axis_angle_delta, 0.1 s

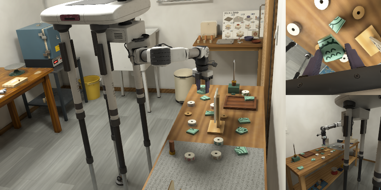R 572 100 164, 0 -1 -100, 93 -37 1, 52. Base. Camera 1110 -1451 877, -47 78 -40, 87 48 -10

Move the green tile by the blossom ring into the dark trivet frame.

position: 1.8 5.2 0.0; rotation: 0.01 0.00 1.00 22.0; gripper: 4.2
base: 0.0 0.0 0.0
